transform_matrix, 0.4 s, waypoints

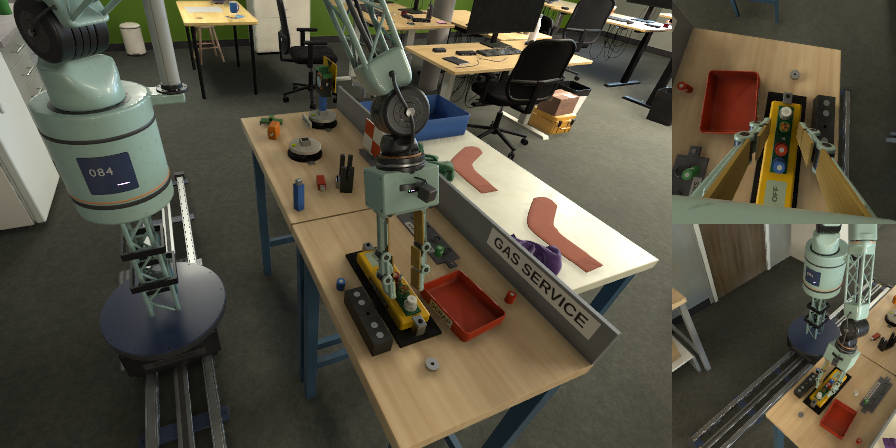R 772 570 77, 36 -1 -93, -1 -100 0, 53. Camera 1197 209 646, -71 33 -62, 38 92 5
matrix: 0.933 -0.014 0.359 0.772 -0.012 -1.000 -0.006 0.570 0.359 0.001 -0.933 0.077; gripper: 0.053

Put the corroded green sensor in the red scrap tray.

matrix: 0.933 -0.014 0.359 0.772 -0.013 -1.000 -0.003 0.570 0.359 -0.002 -0.933 0.076; gripper: 0.013
